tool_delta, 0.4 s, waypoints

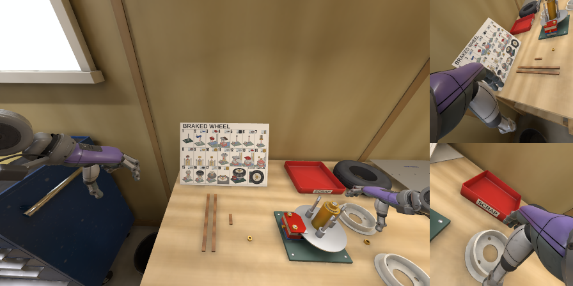R 542 493 309, 0 100 0, 4 0 100, 96, tips 15 -18 120, 21 112 121, 4 112 122, -12 113 118. L -263 305 267, 0 100 0, -72 0 -69, 75, tips 15 -2 125, 24 -92 126, 7 -92 126, -10 -40 66. Base. Head 1 33. Camera 1373, 0 54 84, 100 0 0

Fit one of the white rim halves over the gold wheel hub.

R500500532500499501500t500500499i500500500m499500500r500500500 L500500500500500500499i500500500m500500500r500500499 B500500499 E501499
